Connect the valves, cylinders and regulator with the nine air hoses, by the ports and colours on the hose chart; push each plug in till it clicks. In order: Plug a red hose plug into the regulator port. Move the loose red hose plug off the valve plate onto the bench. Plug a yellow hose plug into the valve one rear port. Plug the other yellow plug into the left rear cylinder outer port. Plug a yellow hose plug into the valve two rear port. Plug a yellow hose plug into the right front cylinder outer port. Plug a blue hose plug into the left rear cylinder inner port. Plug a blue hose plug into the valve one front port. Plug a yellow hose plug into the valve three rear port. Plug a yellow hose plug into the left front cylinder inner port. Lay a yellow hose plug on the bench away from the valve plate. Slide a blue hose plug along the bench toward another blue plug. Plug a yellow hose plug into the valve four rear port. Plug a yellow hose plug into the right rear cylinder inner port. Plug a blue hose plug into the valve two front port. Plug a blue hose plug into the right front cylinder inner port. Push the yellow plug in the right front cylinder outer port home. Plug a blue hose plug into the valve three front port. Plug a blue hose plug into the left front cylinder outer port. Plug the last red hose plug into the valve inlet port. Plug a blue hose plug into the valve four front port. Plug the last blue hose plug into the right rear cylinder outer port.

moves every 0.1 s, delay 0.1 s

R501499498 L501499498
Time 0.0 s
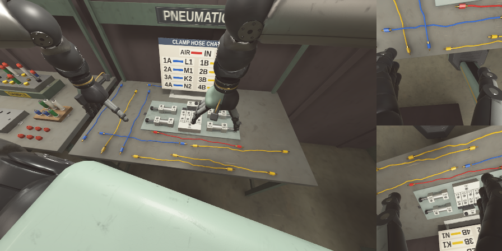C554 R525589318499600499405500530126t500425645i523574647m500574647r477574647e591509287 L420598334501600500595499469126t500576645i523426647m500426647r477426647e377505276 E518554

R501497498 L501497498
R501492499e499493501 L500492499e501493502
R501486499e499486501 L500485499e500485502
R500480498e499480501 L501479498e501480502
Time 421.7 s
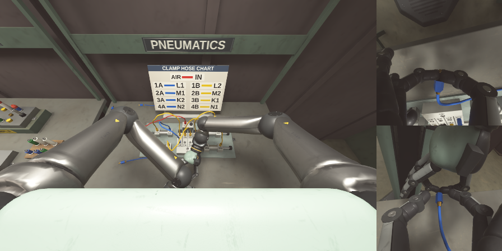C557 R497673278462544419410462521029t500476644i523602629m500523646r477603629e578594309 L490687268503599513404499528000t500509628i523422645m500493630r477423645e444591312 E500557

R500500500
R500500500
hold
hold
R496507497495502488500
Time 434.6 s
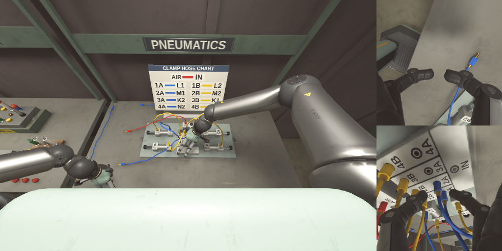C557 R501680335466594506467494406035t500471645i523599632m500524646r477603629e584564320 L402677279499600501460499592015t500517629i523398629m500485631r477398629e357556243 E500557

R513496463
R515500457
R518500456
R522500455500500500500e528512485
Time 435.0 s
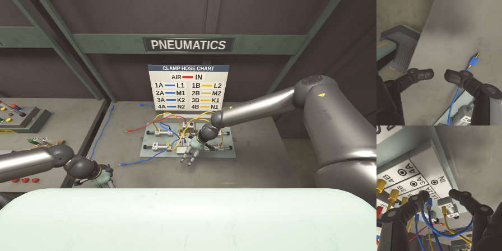C557 R507678321466594506467494406031t500475645i523602629m500523647r477603629e592564317 L402677279499600501460499592015t500517629i523398629m500485631r477398629e357556243 E500557

R524500455e531515481
R525501455e534519476
R523500458e531516476
R515500473e518509485
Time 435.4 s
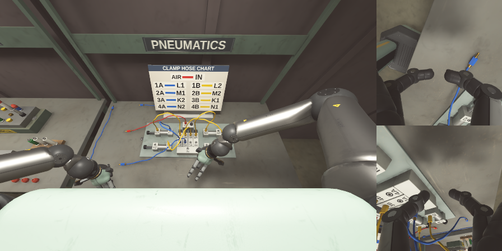C557 R517678302466594506466494406031t500475645i523602629m500523647r477603629e606570309 L402677279499600501460499592015t500517629i523398629m500485631r477398629e357556243 E500557

R505499490e505501496
R501500499
hold
R500500499499502500500 L500501501500501500500
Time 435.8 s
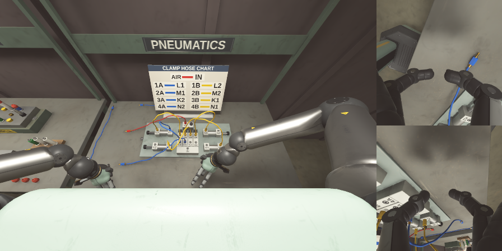C557 R520678295466594506466494406030t500475645i523603629m500523647r477603629e610572305 L402677280499600501460499592015t500517629i523398629m500485631r477398629e357556244 E500557

R499498496493511502500 L498507513499507500500
R498497494486521504500 L495514527498513500500
R497497495482526503500 L494518535497515499500
R497496495481526503500 L494518535496515499500
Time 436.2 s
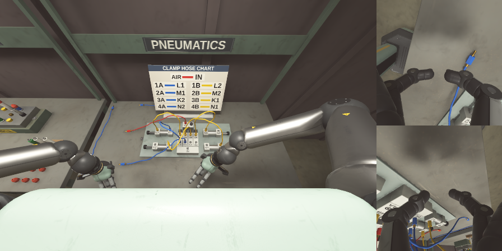C557 R520677294464593502452483414030t500475645i523603629m500523647r477603629e612573305 L400680286499600499469500595015t500517629i523398629m500485631r477398629e358558251 E500557

R496496494480527502500e502501498 L494518535497515499500
R497496493480526501500e501501499 L495516531497514499500
R496495493481525500500e500502499 L497509518498509500500
R497496492480525499500e501503498
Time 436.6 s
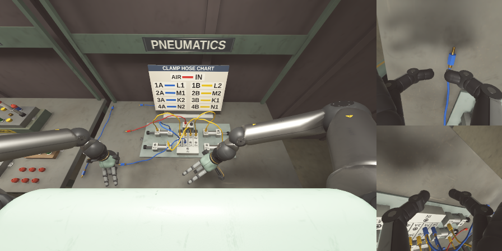C557 R517676291460591489424461448030t500475645i523603629m500523647r477603629e613573303 L397688300501600494491506599015t500517629i523398629m500485631r477398629e363562266 E500557

R496496493479525498500e500504499
R496497493479525497500e500505499
R496496494479525497500e500505498
R496496494479525496500e499505498
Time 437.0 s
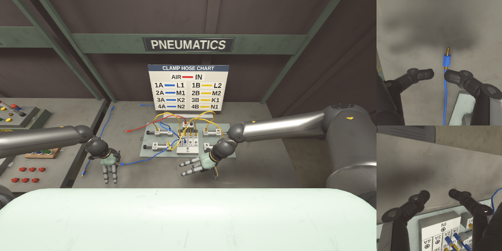C557 R515674288457588478411455493030t500475645i523603629m500523647r477603629e613575302 L397689302500600493494507600015t500517629i523398629m500485631r477398629e364562268 E500557

R497497494479524494500 L501499500
R497496493479523494500
R497496493478523493500
R496496493478522492500
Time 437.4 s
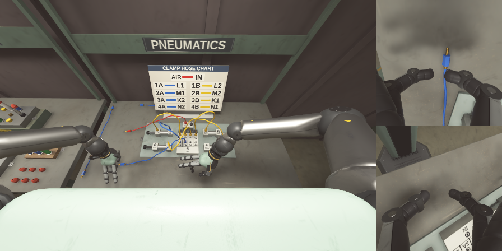C557 R514673286454582467414468539030t500475645i523603629m500523647r477603629e613578301 L397689302500600493494507600015t500517629i523398629m500485631r477398629e364562268 E500557

R496497493478521491500
R496497494477521491500
R496496494477521490500e495506501
R496496493477520489500e495505502
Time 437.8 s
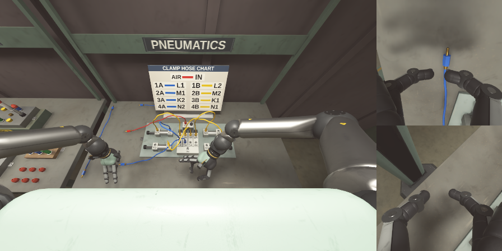C557 R511671283452575455430498571030t500475645i523603629m500523647r477603629e611582301 L397689302500600494494506600015t500517629i523398629m500485631r477398629e364562268 E500557

R497496493477520488500
R497497494479518488500
R498498496487511492500
hold
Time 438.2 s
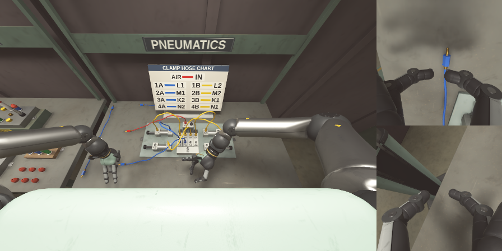C557 R510669280450567446456535583030t500475645i523603629m500523647r477603629e609584301 L397689302500600494494506600015t500517629i523398629m500485631r477398629e364562268 E500557

hold
hold
hold
L493517503500499500500
L486532507500498500500
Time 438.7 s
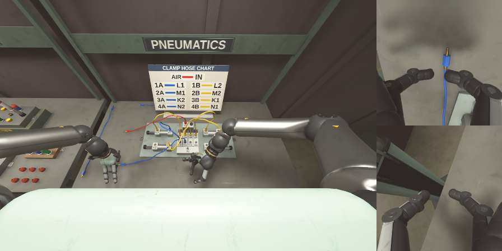C557 R509669280450567445460539583030t500475645i523603629m500523647r477603629e609585301 L397689302500600494494506600015t500517629i523398629m500485631r477398629e364562268 E500557

L489529506
L496517503501499500500
L499513500
L501511498
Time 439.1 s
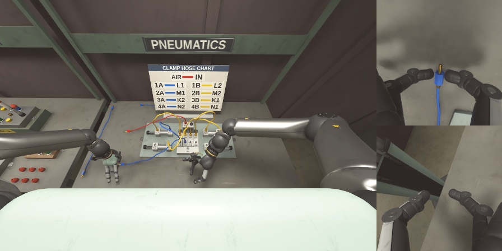C557 R509669280450567445460539583030t500475645i523603629m500523647r477603629e609585300 L392700304500600493492507599015t500517629i523398629m500485631r477398629e367568272 E500557

L501506498
L501502499
hold
hold
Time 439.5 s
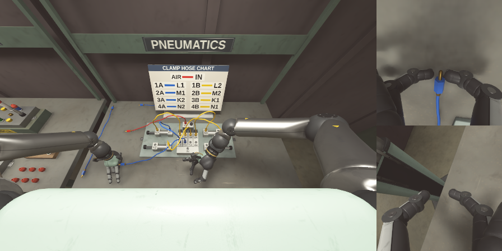C557 R509669280450567445460539583030t500475645i523603629m500523647r477603629e609585301 L392704304500600494492506599014t500517629i523398629m500485631r477398629e368570274 E500557

Rr500495504
Rr500486511 Lt500501500
Rr500482513
Rr500483511
Rr500481510
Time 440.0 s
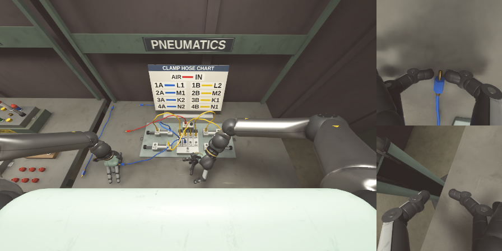C557 R509669280450567445460539583030t500475645i523603629m500523647r477592637e609585301 L392704304500600494492506599015t500517629i523398629m500485631r477398629e368570274 E500557

Rr500481509
Rr500483506
Rr500488504
Rr500492502
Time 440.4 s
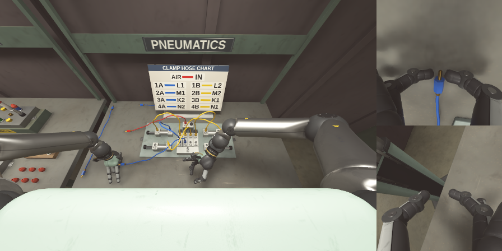C557 R509669280450567445460539583030t500475645i523603629m500523647r477570649e609585301 L392704304500600494492506599015t500517629i523398629m500485631r477398629e368570274 E500557

Rr500492501
hold
Rr500494500
Rr500494500 Lt500498500m500502500
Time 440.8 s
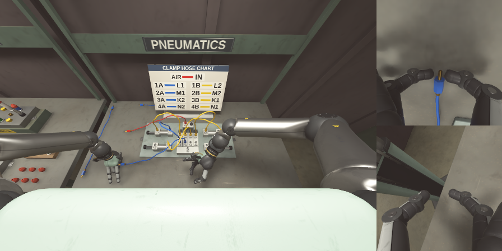C557 R509669280450567445460539583030t500475645i523603629m500523647r477559651e609585301 L392704304500600494492506599015t500517629i523398629m500485631r477398629e368570274 E500557

Rr500494500 Lt500495500m500505500
Rr500494499 Lm500505500
Rr500494499 Lt500496500m500505500
Rr500494499 Lt500496500m500505500
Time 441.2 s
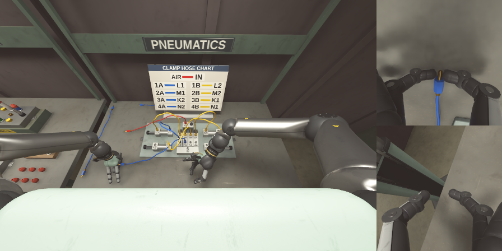C557 R509669280450567445460539583030t500475645i523603629m500523647r477551650e609585301 L392704304500600494492506599007t500514629i523398629m500489631r477398629e368570273 E500557

Rr500494499 Lm500505500
Rr500494498 Lt500499500m500501500
Rr500494498 Lt500494495i500501501m500511492r500501501
Rr500494498 Lt500487490i500504503m500522483r500504503
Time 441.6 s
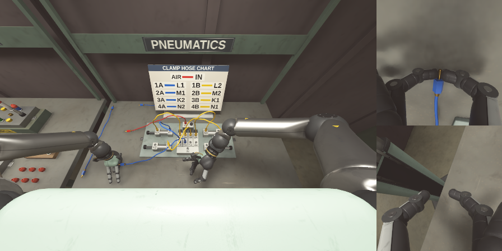C557 R509669280450567445460539583030t500475645i523603629m500523647r477543648e609585301 L392704304500600494492506599003t500512629i523398629m500491632r477398629e368570274 E500557

Lt500482486i500507506m500528475r500507506
R497500499r500497499 L501497499t500484488i500506505m500526479r500506505
R478501497 L501488499t500484489i500506505m500525481r500506505
R457503495 L503479497501499499500t500486491i500506505m500522484r500506505
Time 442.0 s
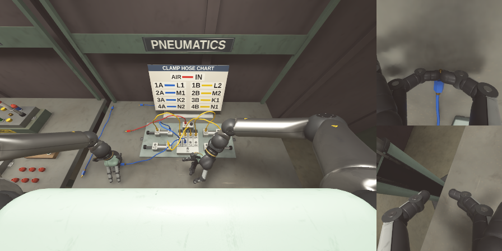C557 R507670280450567445460539583030t500475645i523603629m500523647r477538647e608585301 L392703304500600494492506599000t500510627i523404635m500495629r477404635e368570273 E500557

R447504494e457516516 L513478491502495497500t500488492m500519486
R445504494e454514515 L523481484504491495500t500490494i500502501m500516489r500502501
R446504495e452514512 L534486477506488493500t500492496m500513492r500499500
R447503495e451513509 L542490473507485492500t500494497i500499499m500509495r500499499
